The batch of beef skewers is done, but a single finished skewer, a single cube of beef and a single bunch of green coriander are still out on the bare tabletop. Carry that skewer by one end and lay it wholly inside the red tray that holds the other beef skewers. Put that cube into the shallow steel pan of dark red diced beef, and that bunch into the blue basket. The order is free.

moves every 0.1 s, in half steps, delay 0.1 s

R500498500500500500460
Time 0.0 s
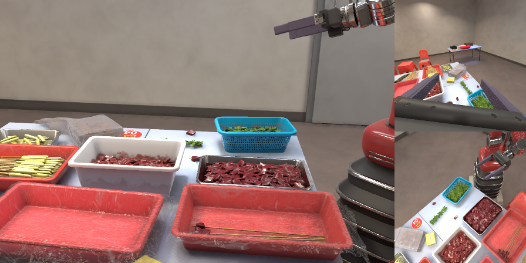C519 R567542599415531542548519585128

R495506509501498497460
R485518521505496496460
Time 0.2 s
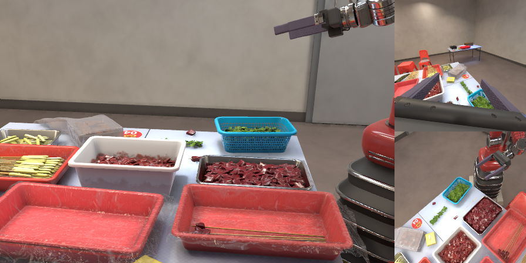C519 R567542598414531541548519585128

R471536540507492491500
R456554555510490487460
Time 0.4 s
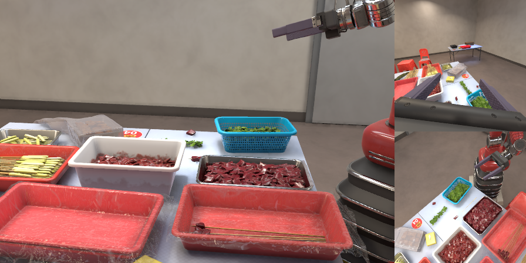C519 R565544601414532541547516587116

R448564569511488485460
R445570572512486482460
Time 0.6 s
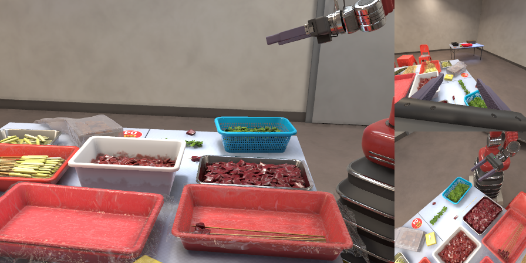C519 R560550607415535539545511589098

R446570574512484482460
R444572575514486481466
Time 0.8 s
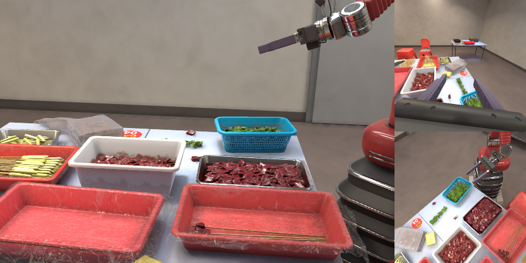C519 R554558615415539536541504591080

R444572575514486481500
R444572573514484481500
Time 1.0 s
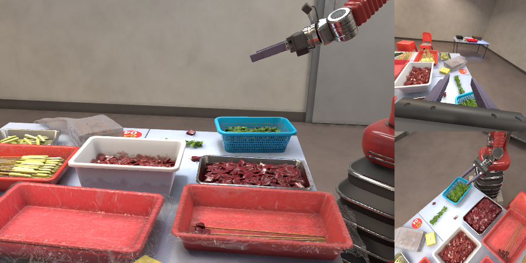C519 R549565622416542534536497593062

R446570574512484482500
R446572574512484482500
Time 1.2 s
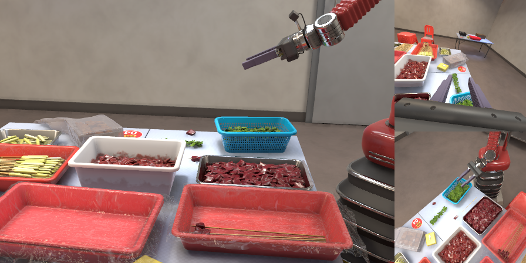C519 R543573630417546531530490595050

R446570574510484483500
R444570573509482481500
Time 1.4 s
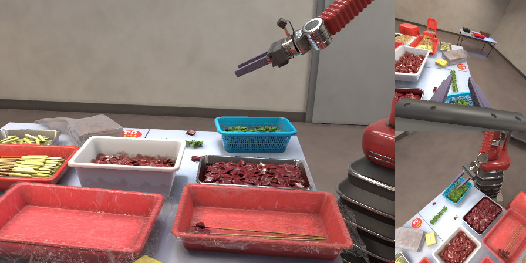C519 R537580637418550529524485596050

R444570573508482482500
R445572572506480482500
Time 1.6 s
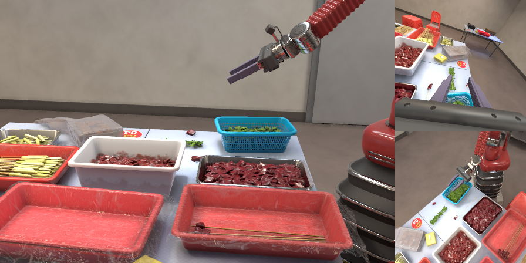C519 R531588644420555525517480597050

R447572572501480482500
R445570572497478482500
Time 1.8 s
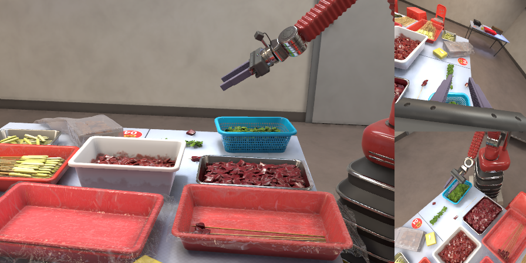C519 R526596652422559520509478597050

R444568569493476483500
R448568567491474484500
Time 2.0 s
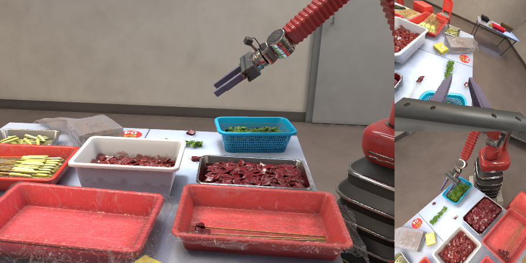C519 R520603659425565514500479598050

R449568564489472485500
R448568563488470486500
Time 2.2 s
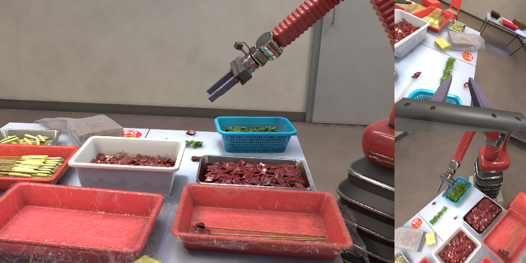C519 R515611665428569504489483598050

R449568560486466488500
R453570554486464488500
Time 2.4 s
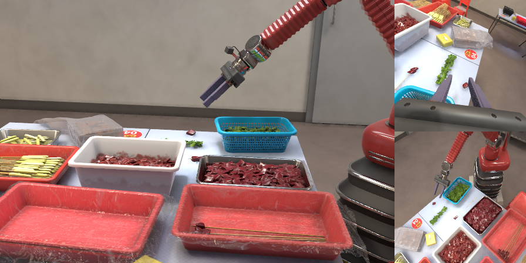C519 R510618672432573494478488597050

R460568549487464490500
R467568540490464491500
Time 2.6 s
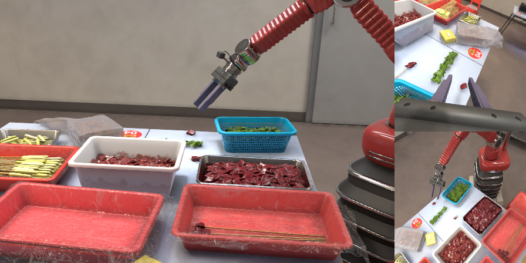C519 R505626677437575482465493594050

R476558531493468494500
R485544521496476495500
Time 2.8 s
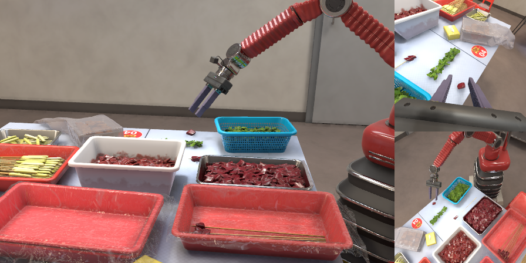C519 R502633681442576472454498589050

R492524512497486499500
hold
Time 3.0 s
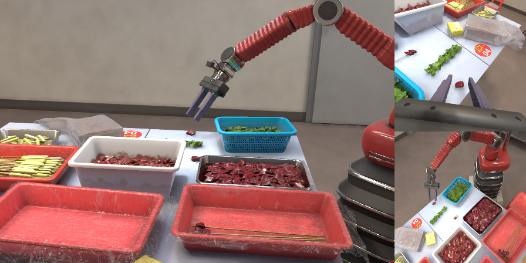C519 R501637683446577466447500585050

R498500501
R500498500500500500500
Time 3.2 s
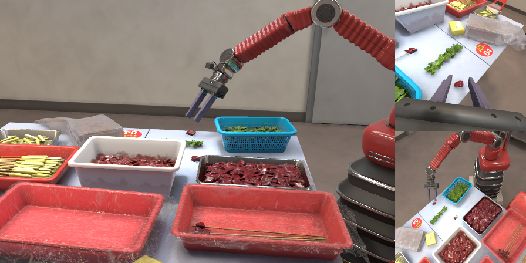C519 R500637683446576465446500584050

hold
hold
hold
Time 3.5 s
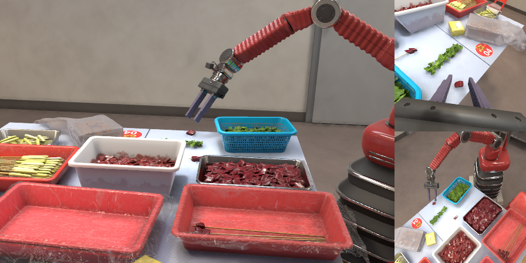C519 R500638683446577465446500584050

hold
R500496500
R500494500
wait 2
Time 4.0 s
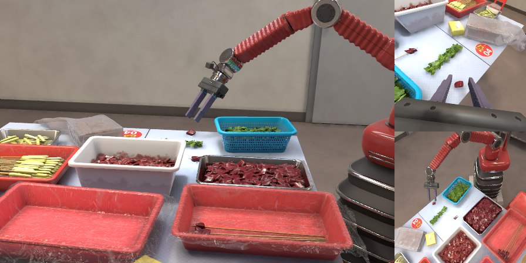C519 R500637683446577465446500584050

hold
R497516499
R494536496
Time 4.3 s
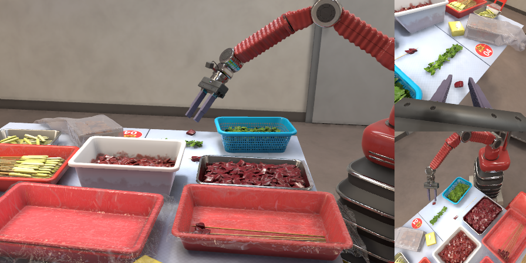C519 R500637683446577465446500584050

R491554495
R491556495500500500492
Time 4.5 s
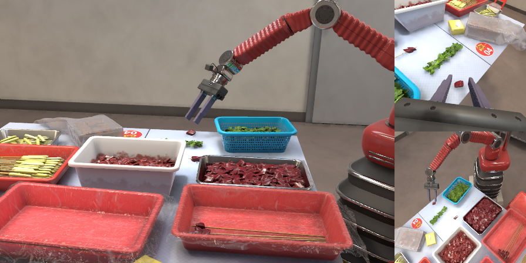C519 R500641683446577465446500584050

R495550498
R497532499
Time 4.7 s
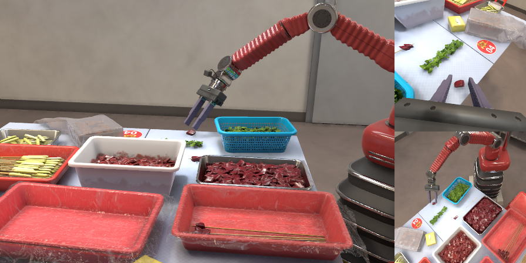C519 R499647682446577465446500584050

R498512501
R500504500
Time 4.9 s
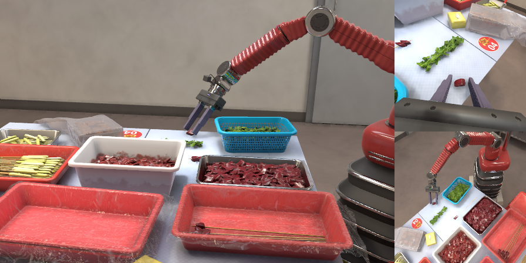C519 R498651682446577465446500584047

hold
hold
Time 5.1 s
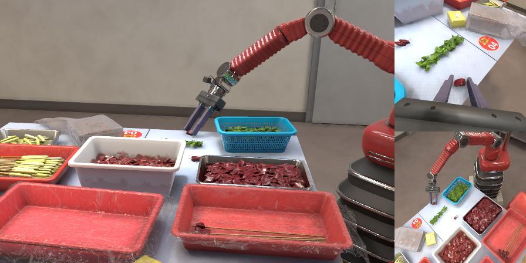C519 R498651682446577465446500584042

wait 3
R500498500500500500497
hold
hold
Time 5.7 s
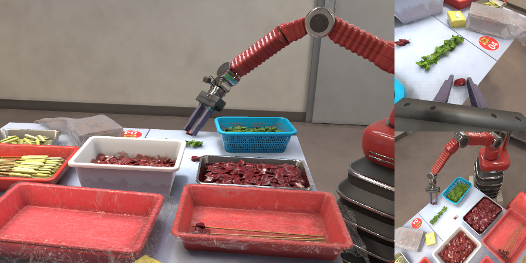C519 R498652682446577465446500584042

hold
R500496500500500500497
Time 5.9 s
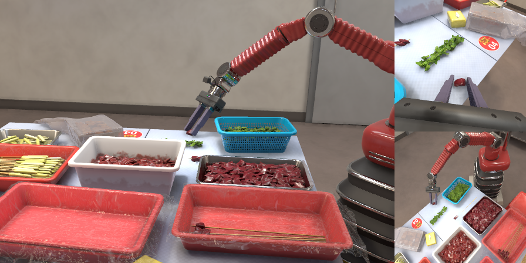C519 R498652682446577465446500584039

hold
R500498500500500500497
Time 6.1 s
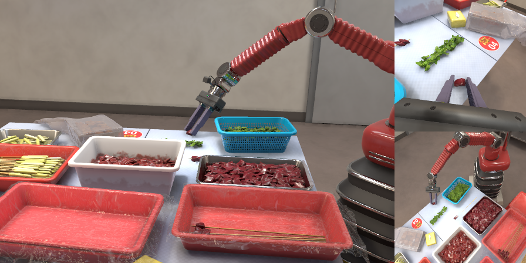C519 R498651682446577465446500584036

hold
R502498499500500500497
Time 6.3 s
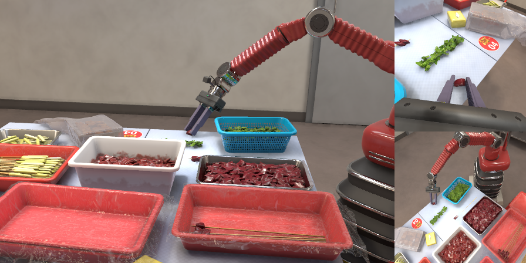C519 R498652682446577465446500584033

hold
R500496500500500500497
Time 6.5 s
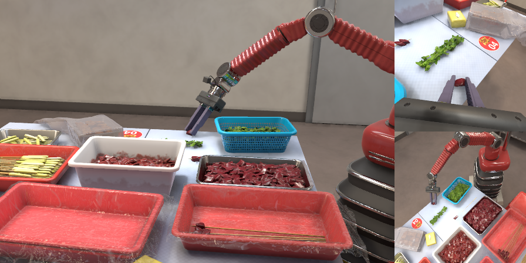C519 R498651682446577465446500584030

hold
R501498502500500500497
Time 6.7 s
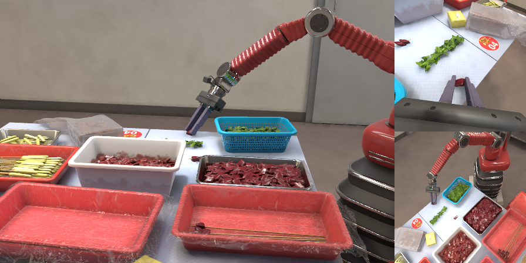C519 R498651682446577465446500584027

hold
R500498500500500500497
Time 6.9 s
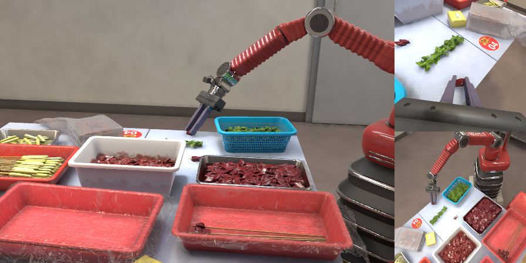C519 R498651682446577465446500584024

R500498500
R500498500500500500497
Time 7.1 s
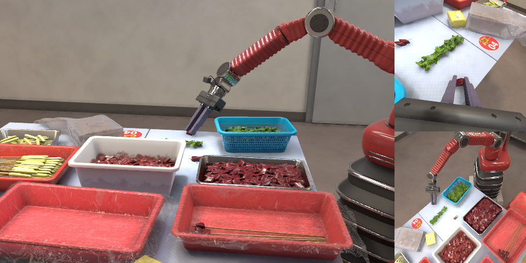C519 R498651682446577465446500584022

hold
R501488497
R502470490501498502500
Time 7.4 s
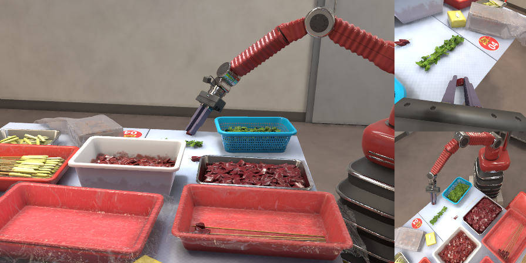C519 R498651682446577465446500584020

R506444474501496502500
R512422456501492502500
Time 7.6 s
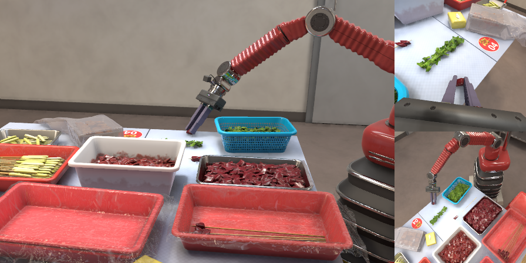C519 R499649681446577465446500584020

R518418434500490500500
R522428417500490500500
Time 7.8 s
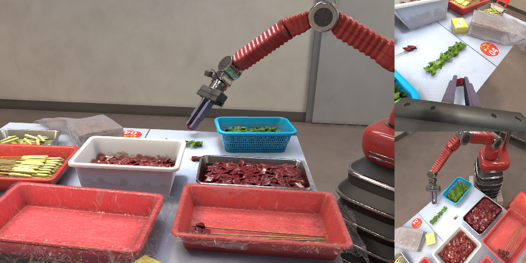C519 R500642677446576464444499583020

R526446401499490498500
R528464391499490498500
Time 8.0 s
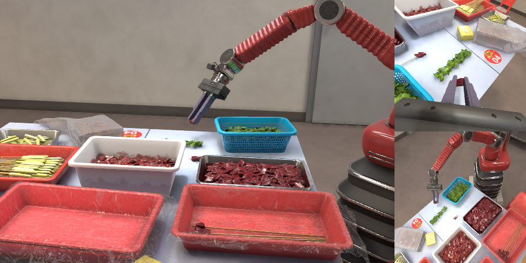C519 R502635669447576462441499581020

R529480386499488498500
R530488384499488498500
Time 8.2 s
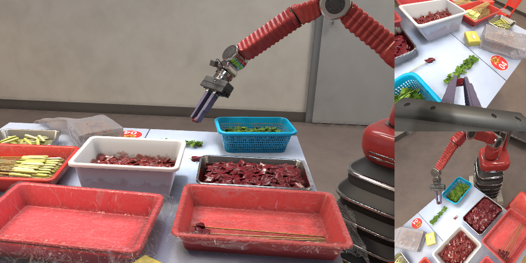C519 R505631658449577461438499579020

R531490386499490498500
R530490384498490501500
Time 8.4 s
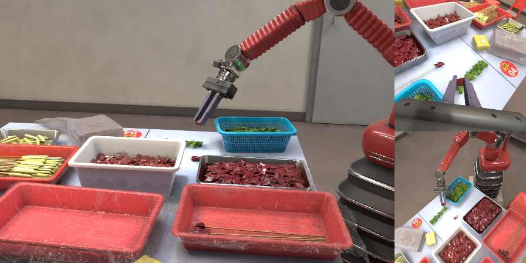C519 R508630647451577459435499576020

R530490384498488501500
R530492384500488500500
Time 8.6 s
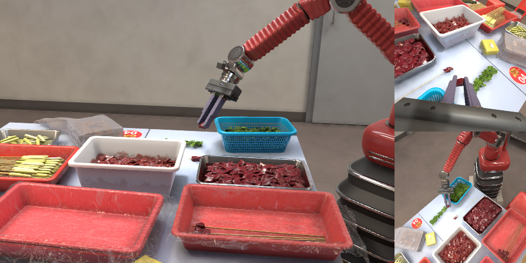C519 R511629635452577457433500574020

R530490384500490500500
R531490386499490498500
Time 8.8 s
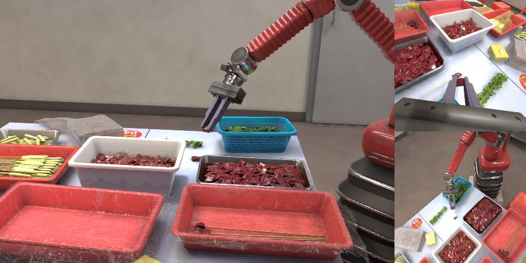C519 R514628623454577455430499571020

R529490386497488499500
R529492386498488501500
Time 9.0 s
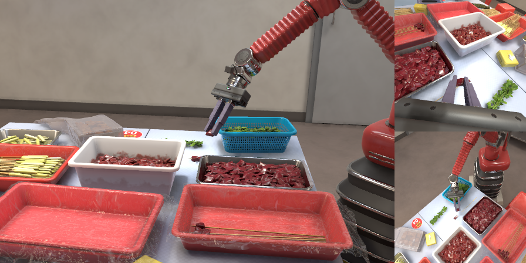C519 R517628612456577454427500569020

R529500386499490503500
R528508389498490501500
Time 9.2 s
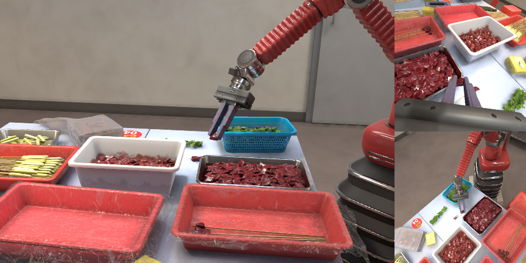C519 R520627600458577452425500566020

R524518410500492500500
R516524439499492498500
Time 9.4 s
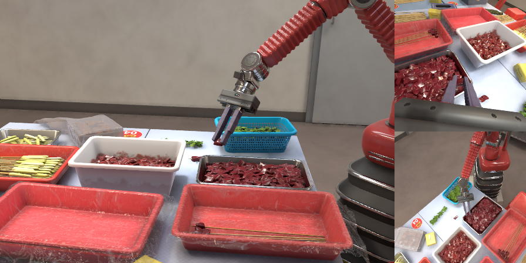C519 R523628589459576450423499563020

R510520468
R504510488
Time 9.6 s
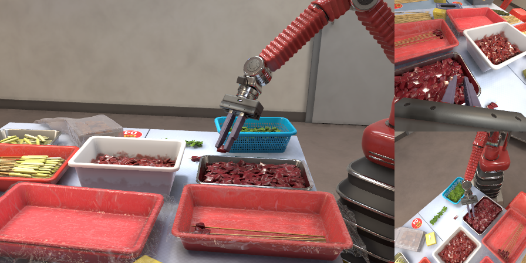C519 R525630582460577449421500561020

hold
hold
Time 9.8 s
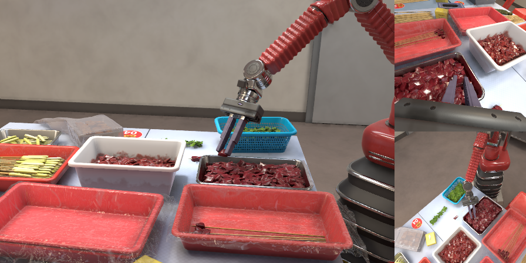C519 R526632580461577449420500561020

R501510502
R501524502
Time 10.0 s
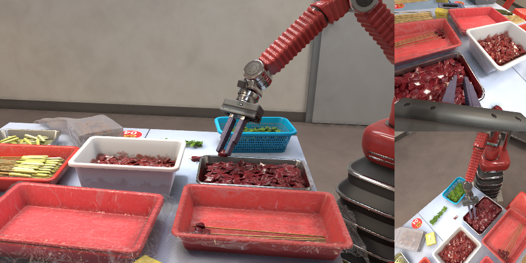C519 R526632580461576449420500561020

R501538502
R500538500
